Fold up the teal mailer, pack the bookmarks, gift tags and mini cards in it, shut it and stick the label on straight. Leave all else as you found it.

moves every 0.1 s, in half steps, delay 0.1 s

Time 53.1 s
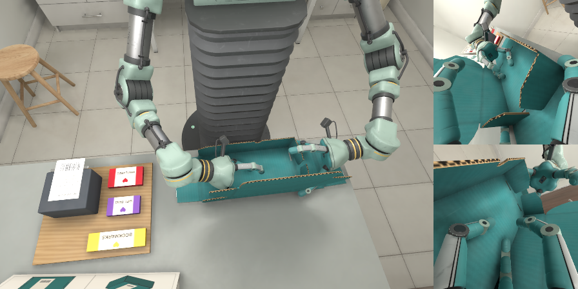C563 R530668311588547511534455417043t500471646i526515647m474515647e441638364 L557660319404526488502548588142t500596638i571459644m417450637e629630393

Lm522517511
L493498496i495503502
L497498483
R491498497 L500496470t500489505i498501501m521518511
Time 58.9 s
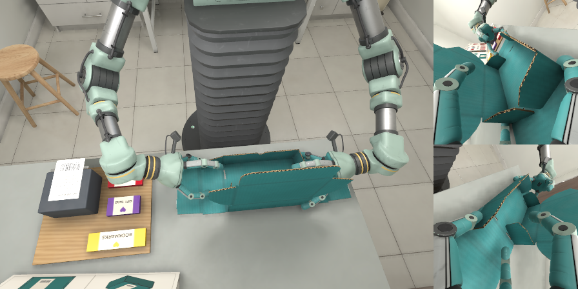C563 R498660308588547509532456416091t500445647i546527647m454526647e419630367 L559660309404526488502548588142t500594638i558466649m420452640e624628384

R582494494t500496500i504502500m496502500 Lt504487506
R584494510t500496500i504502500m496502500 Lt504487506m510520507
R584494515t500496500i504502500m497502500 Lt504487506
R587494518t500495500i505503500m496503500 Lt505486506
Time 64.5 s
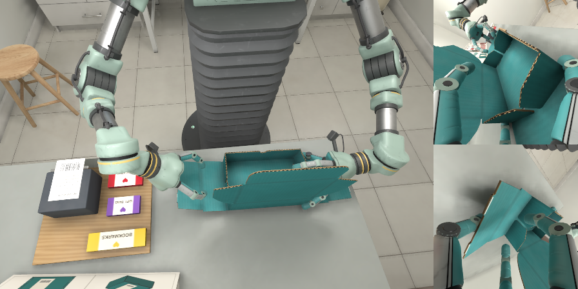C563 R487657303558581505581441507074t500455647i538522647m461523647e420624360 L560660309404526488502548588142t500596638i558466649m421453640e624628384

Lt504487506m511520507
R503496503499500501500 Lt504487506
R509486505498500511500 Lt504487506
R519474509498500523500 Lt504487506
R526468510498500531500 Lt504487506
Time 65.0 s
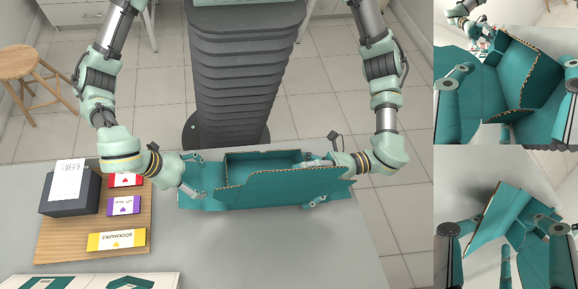C563 R488656303556583505582444508074t500455647i538522647m461523647e420624359 L560660309404526488502548588142t500596638i558466649m421453640e625628384

R533466511497500535500 Lt504487506m510520507
R536468511497500535500 Lt504486507
R539468511496500537500 Lt504486507
R551462512492500539500 Lt504486507
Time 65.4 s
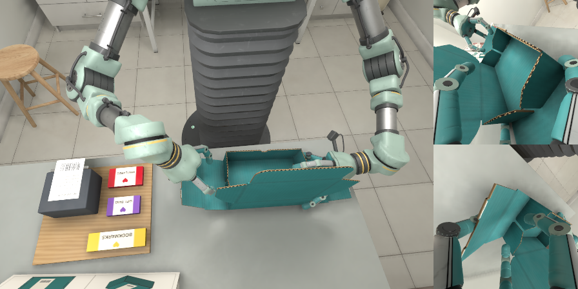C563 R493652305538592504592462508074t500455647i538522647m461523647e422617351 L560660309404526488502548588142t500596638i558466649m421453640e625628384

R567456513487500540500e572444425 L496504504t504486507
R580456514486500536500e586446427 Lt504486507
R587460512486502530500e594450434 Lt504486507
R591470514485502522500e596460447 Lt504486506
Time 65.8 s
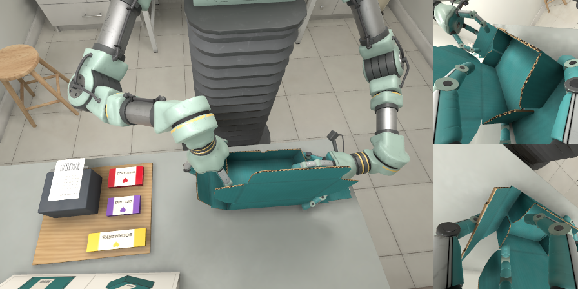C563 R504645306517599497598483510074t500454647i538522647m461523647e432608340 L560660309404526488502548588142t500596638i558466649m421453640e625628384

R591480514488502516500e596470458 Lt504486506
R587496512491502516500t500502499 Lt504486506
R578512510494502519500 Lt504486506
R565526509497502521500 Lt504486506
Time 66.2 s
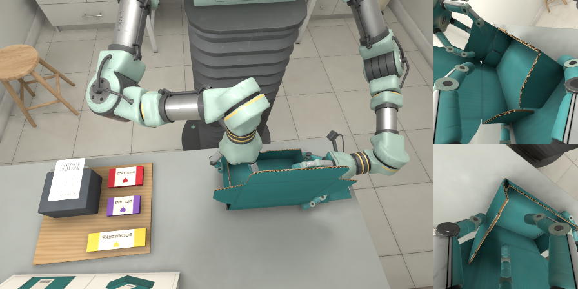C563 R518643307506599491599495510074t500454646i538522647m461523647e448602331 L560660309404526488502548588142t500595638i558466649m421453640e624628384

R554538506497502521500t500503500 Lt504486507
R541546506497502521500t500505500 Lt504486507
R533552506497502521500t500507500 Lt504486507
R520554505499502518500t500509500e557526512 Lt505486506
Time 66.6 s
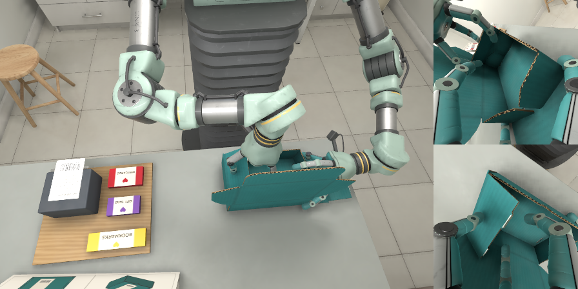C563 R527649308492599489599509508077t500450647i538522647m461523647e462600329 L560660309404526488502548588142t500595638i558466649m421453640e624628384

R510550504498502514500t500509499e542532517 Lt505486506
R504536504 Lt505486506
R499514504500500500500t500508499 Lt504487506
R485468502506498484500 Lt504487506
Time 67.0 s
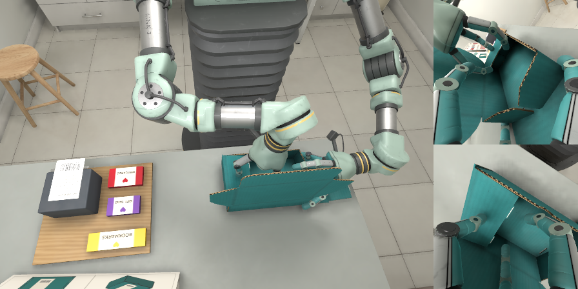C563 R529656308483598487598518507073t500456646i538522647m461523647e470603330 L560660309404526488502548588142t500595638i558466649m421452640e624628384

R472420501510498468500 Lt504487506
R462384500513498457500 Lt504487506
R459376500512496454500t500505501i496498500m504498500e402468491 Lt504487506
R462406500513496460500t500511501i490494500m510494500 Lt504487506
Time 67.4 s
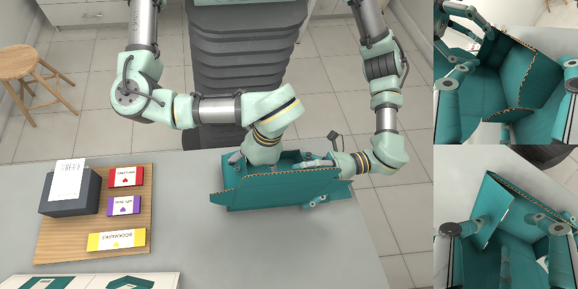C563 R526644308500600492600501509070t500460646i538522647m461523647e461600329 L560660309404526488502548588142t500595638i558466649m421453640e624628384

R466442498513498468500t500511501i490494500m510494500 Lt504487506
R467470497513498474500t500512500i489494500m511494500 Lt504487506
R470482497512500478500t500505500i489494500m511494500 Lt504487506
R477488498508500486500t500505500i490494500m511494500 Lt504487506
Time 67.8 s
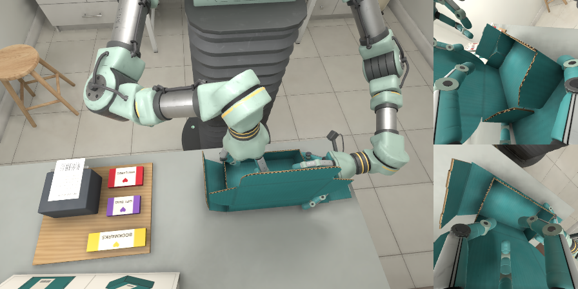C563 R521634308519598500598481510044t500474647i527516647m472516647e448599330 L560660309404526488502548588142t500595638i558466649m421453640e625628384

Rt500504499i496497499m504497499 Lt504487506
Rt500516494i484490492m516491492 Lt504487506
Rt500503499i495497498m505497498 Lt504487506
Rt500510496i485491493m515491493 Lt504487506
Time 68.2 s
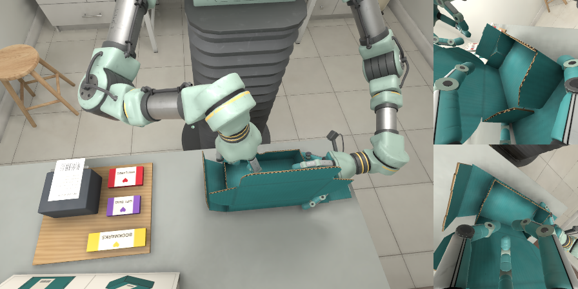C563 R519633308524597502597476509017t500484644i514508643m485509643e444600331 L560660309404526488502548588142t500595638i558466649m421453640e625628384

Rt500494503i506503504m495503504 Lt504487506
Ri506504504 Lt504487506
Lt504487506
Lt504487506
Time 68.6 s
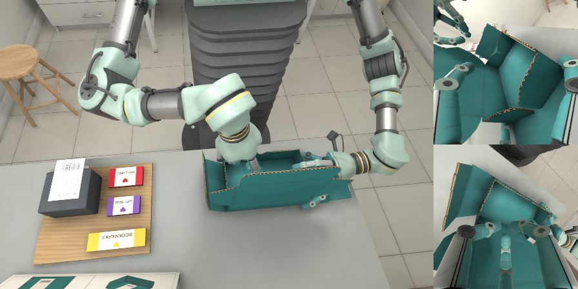C563 R519633308524597502597476509021t500481646i516509646m484509646e444600331 L560660309404526488502548588142t500595638i558466649m421453640e625628384

R496498502 Lt504487506
Lt504487506
Lt505487506
R499498501 Lt505487506
Lt505487506
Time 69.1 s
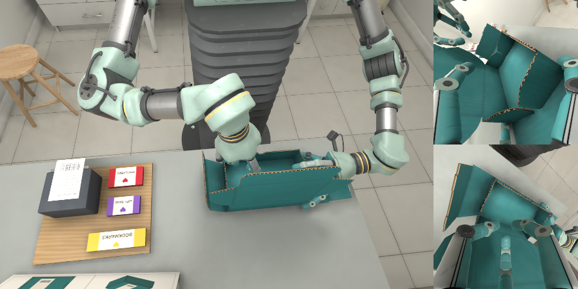C563 R519633308524597502597476509025t500480646i518510647m482510646e444600331 L560660309404526488502548588142t500595638i558466649m421453640e625628384

Lt505487506
R477502498501500490500 Lt505487506
R440510494503500476500 Lt505487506
R403518490504500463500e404574572 Lt505487506
R383522485504498455500 Lt505487506
R378524485505498453500 Lt505487506
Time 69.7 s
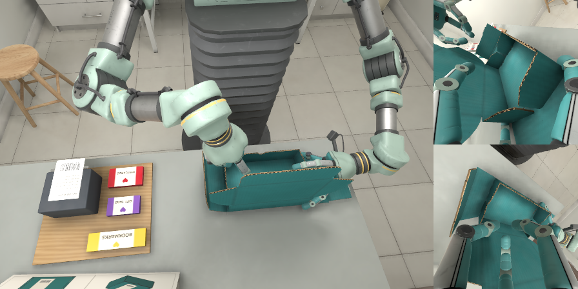C563 R512634307534594504594466508025t500480646i518510647m482510646e435606337 L560660309404526488502548588142t500595638i558466649m421453640e624628384

R379526483505500453500 Lt505487506
R385532486504500455500e433554590 Lt505487506
R393544486502500453500 Lt505487506
R415566489502500453500 Lt505487506
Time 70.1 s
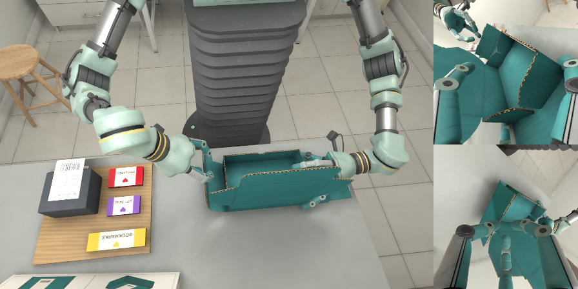C563 R492639304558581507581441508025t500479646i518510647m482510646e419617353 L560660309404526488502548588142t500595638i558466649m421453640e625628384

R443590494505500453500 Lt505487506
R487602499505498453500 Lt505487506
R528604505504498455500 Lt505487506
R557574509501500460500e576562521 Lt505487506
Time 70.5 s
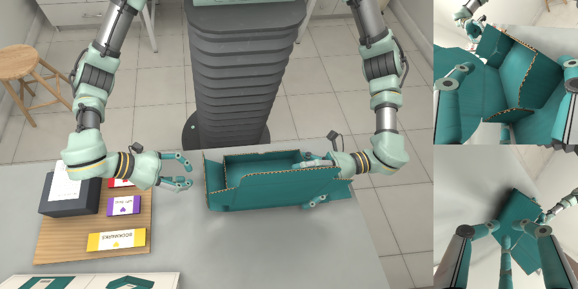C563 R481651303579561509561421506025t500479646i518510647m482510646e418627365 L560660309404526488502548588142t500595638i558466649m421453640e625628384

R566526512502500472500e561542510 Lt505487506
R564484510502502480500 Lt505487506
R560466509501500484500 Lt505487506
R557470509501500484500 Lt505487506
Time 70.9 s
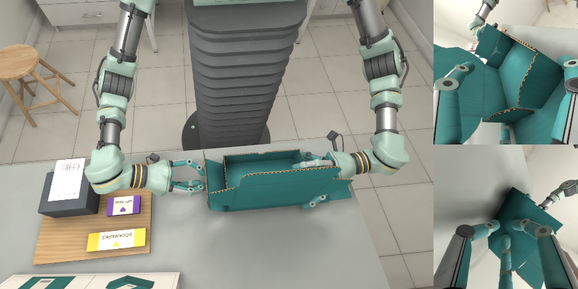C563 R491659304589544510544410505025t500479646i518510647m482510646e428636368 L560660309404526488502548588142t500595638i558466649m421453640e624628384

R557478509502500483500 Lt505487506
R551484507502500486500i501500500 Lt505487506
R546490507 Lt505487506
R536492506499500504500 Lt505487506
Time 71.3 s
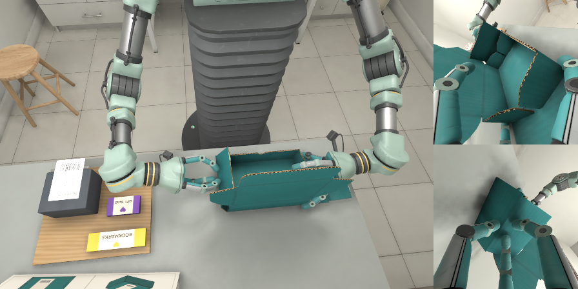C563 R501655305593536510536407504025t500479646i518510647m482510646e433638368 L560660309404526488502548588142t500595638i558466649m421453640e624628384

R528492505497500521500 Lt505487506
R521494503496500537500i501501500 Lt505487506
R516498504495500544500 Lt505487506
R510504504496500537500 Lt505487506m510520507
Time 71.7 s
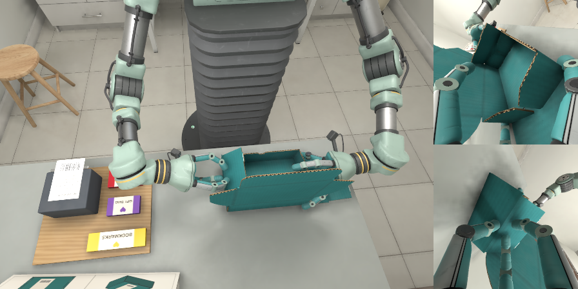C563 R506654306589544510544410505025t500479646i518510646m482510646e434638367 L560660309404526488502548588142t500595638i558466649m421453640e624628384

R506512503498500523500e507494487 Lt505487506
R503518503m498499501 Lt505487506
R501522501500500503500i501499501 Lt505487506
R500520503500500500500 Lt505487506
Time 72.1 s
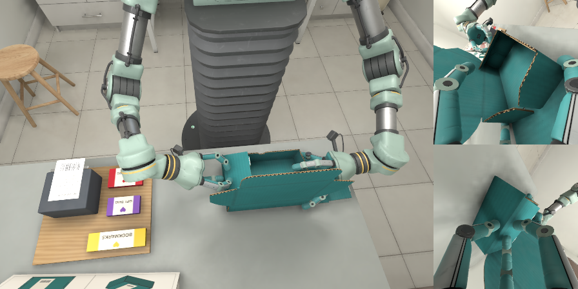C563 R507655306581558509558418506027t500479646i518513646m483513647e434636364 L560660309404526488502548588142t500595638i558466649m421452640e624628384

Ri500497500m498496500 Lt505487506
Ri500495500 Lt505487506
Rm498494500 Lt504487506
Ri500493500 Lt504487506
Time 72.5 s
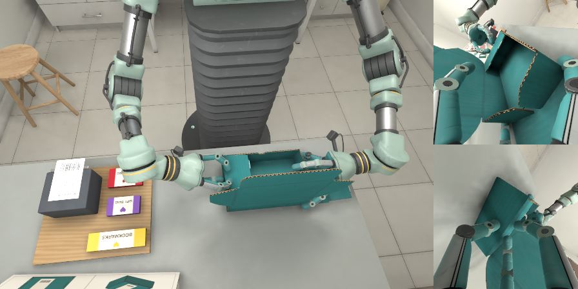C563 R507656306582557509557418507028t500479646i518515647m483514647e435636365 L560660309404526488502548588142t500595638i558466649m421452640e624628384

Rm497493500 Lt504487506
R500512503i500492500m497492500 Lt503490505m511511506
R500518503i501491499m497492500 Lt501497502m503505502
R503522503i501491499m497491500 Lt500501499i501500500m499500499
R506520503498500517500i501490499m496490500 Lt500502498i502499500m498500498
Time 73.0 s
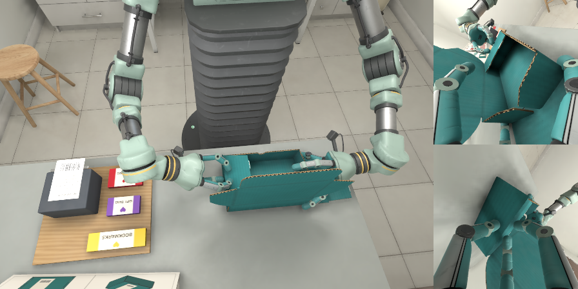C563 R507656306582557509556418507028t500479646i518514647m483514647e435636365 L560660309404526488502548588142t500595638i558466649m421451640e624628384

R510514504497500533500i500489499 Lt500503497i504498500m497500498
R510506504496500545500m496489500 Lt500504497i504497501m496500498
R506498505496500551500i500488498 Lt500502499i514492495m494499496
R506498505496500551500m497490499 Lt500500501i517490492m494499497
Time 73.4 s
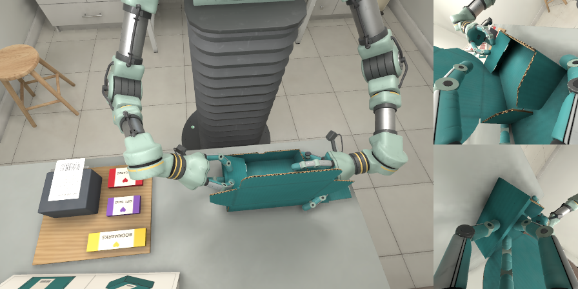C563 R509657306574567508566426508027t500479646i518513647m482512647e435634362 L559661309404526488502548588142t500597636i562464649m418450637e624629384

R506502505495500550500i501490498m497491499e516466450 L503498503t500498502m498500499
R504508504495500550500t500501500e525468452 L517492505500502492500t500497503i509495495m499501500
R506514503495500550500 L534486507502502483500t500495504i504497497m502503503
R506520503495500550500t500502500i501494500m499495500 L550480508503502476500m504504504
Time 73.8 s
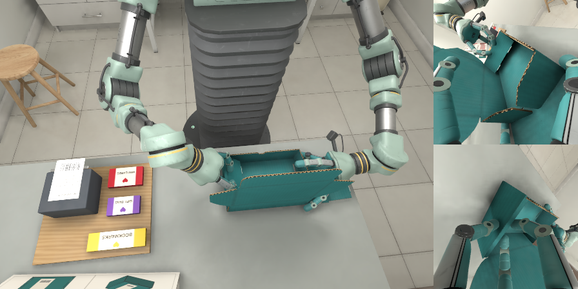C563 R510657306553585506584447509026t500478647i518508646m480508646e436628354 L560661309404527488503548588142t500596637i578455642m415449636e625628384

R504526504495500550500i501495500 L553478508503502476500t500495503i499501501m505503504
R503532503495500550500i501496500 L543482507502502480500m506503504
R503532503495500547500t500502499i496498500m501500500 L530490506501502487500t500497502i495503503m505503503
R499530501495500544500i495500501m502503500 L520492505501500493500t500492503i489507505m510506505
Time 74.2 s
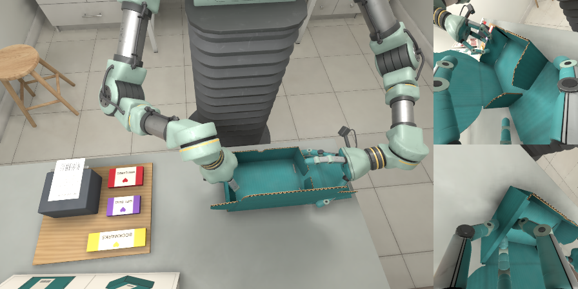C563 R511659306530595503595470510026t500478647i518506646m480506647e441622346 L568659310408538490509546588142t500592641i579454641m418453639e632622385

R496526502494500536500m502504500 L516496504501500496500t500497502i495503503m503502503
R493522502497500524500t500501500i495498500 L514494505501500496500t500498502
R494518503i495496499e521506501 L514496505t500500501i499501502m500500501
R496514502i495496499e514512508 L516496504500500494500t500497502i498501502m504502503
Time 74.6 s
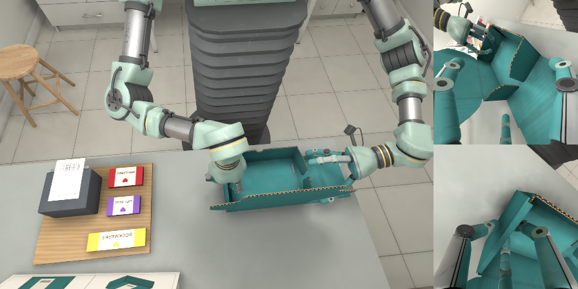C563 R510665306505600500599495511023t500478647i513509647m482510647e448619341 L572658311410543490512545589142t500587644i573458645m424456643e634620386

R497514503t500507497i493494496m508496497 L516496504t500495502m505503503
R496516502t500520490i480485485m523487486 L514496502t500494502i496502501m505503503
R496516502t500531482i469478471m534480474 L513498504500500497500i495502500m505503501
R499510501t500533479i468476467m530479473 L511498502501500496500i496502500m505503501
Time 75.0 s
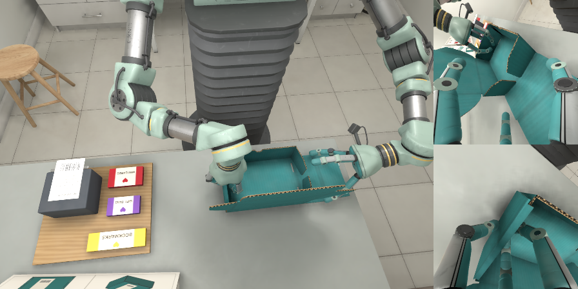C563 R510667306503600500599497511015t500480646i507509646m488509645e449620342 L575658311411545490513545589142t500582646i570460647m428458646e635619386

R500500503t500526484i471481471m526484476 L509498503t500498500i497502500m504502500
R500498503m526484477 L506498503500500497500t500496500i499501500m503502500
Lt500497501i495503501m504503501
Ri472481471 Lt500498500i500500499m501500500
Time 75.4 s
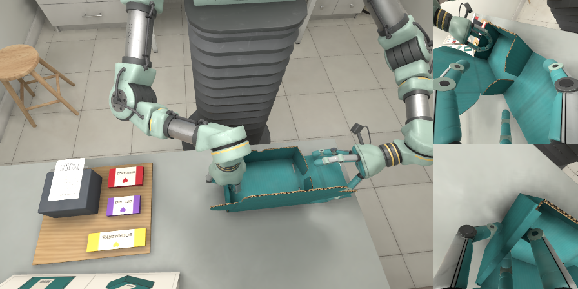C563 R510668306503600500599497511003t500486644i503504643m494505641e449621343 L577658311412546490514544589137t500578647i565462647m434462647e636618386

Lt500497501i496502501m504502501
Lt500492501i490506502m511506502
Lt500495499i495503499m504503499
Lt500491499i494504499m506504499
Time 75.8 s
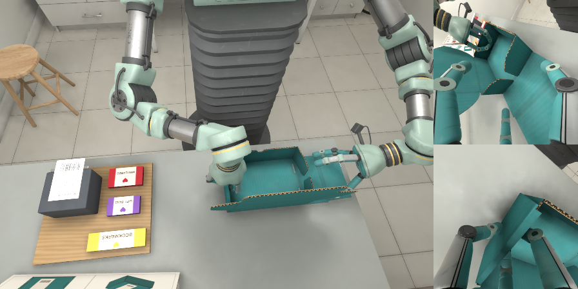C563 R510668306503600500599497511003t500486644i503505643m494505641e449621343 L577658311412547490514544589126t500573648i561465648m439465648e636618386

Lt500493499i500500498m499500498
Lt500499499i498501499m502501499
Lt500500499
Lt500501500i498501500
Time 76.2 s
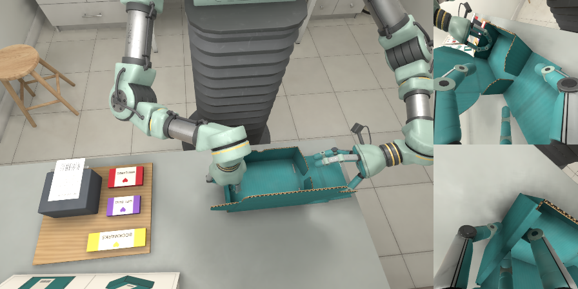C563 R510668306503600500599497511003t500486644i503505643m494505641e449621343 L577658311412547490514544589113t500565647i555468646m444468647e636618386

Lt500493501i490506501m510505501
Lt500498500i500500501m501500500
Li502499500
hold
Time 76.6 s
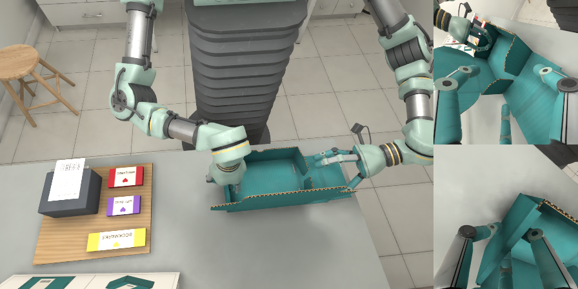C563 R510668306503600500599497511003t500486644i503505643m494505641e449621343 L577658311412547490514544589104t500562647i551471647m449470647e636618386

hold
R499504501 L476502500
R499508501 L453506498500500497500
L433506495
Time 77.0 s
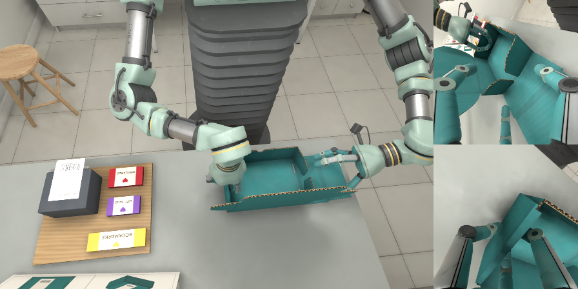C563 R510668306503600500599497511002t500485644i503504643m494505641e449621343 L576658311412547490514544589110t500563646i554469647m446468647e636618386

L429502494
L430498493
L429496491
L430498493
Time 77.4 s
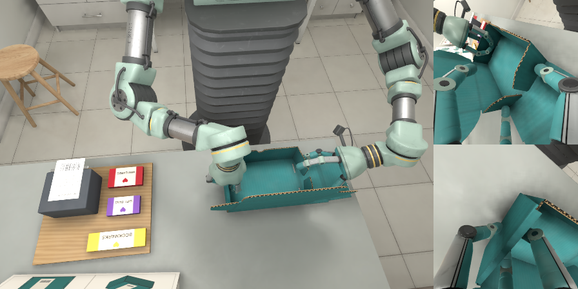C563 R510668306503600500599497511002t500486644i503504643m494505641e449621343 L565659310413548490514544589110t500563646i555469647m446469647e632621384

L425498493
L425498493
L430496493
L452496496t500500501
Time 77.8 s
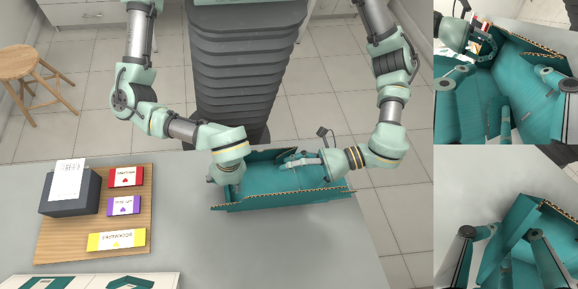C563 R510668306503600500599497511002t500486644i503504643m494505641e449621343 L553659309413548490514544589110t500563646i555469647m446469647e628623381

L474498498
hold
L501498501
L531496504
